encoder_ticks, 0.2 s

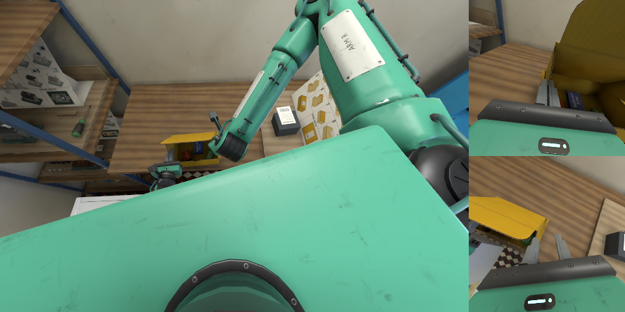R joints 95 15 -130 134 31 -85 112, 434 -66 226, 64 2 -77, 31 -92 23, 34. L joints -22 9 -14 110 -26 -9 32, 497 171 107, 96 -19 -20, -19 -98 2, 2. Torso joints 804. Base. Head -18 66. Camera 110 -18 771, 38 -12 -92, -31 -95 0
3124,2219,565,3570,2399,1082,3322,34,1799,2156,1893,3304,1750,1941,2407,2,804,0,0,2048,1846,2803

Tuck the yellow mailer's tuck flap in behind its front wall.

3174,2234,582,3551,2474,1181,3187,38,1798,2155,1894,3304,1750,1944,2407,0,804,0,0,2048,1846,2803
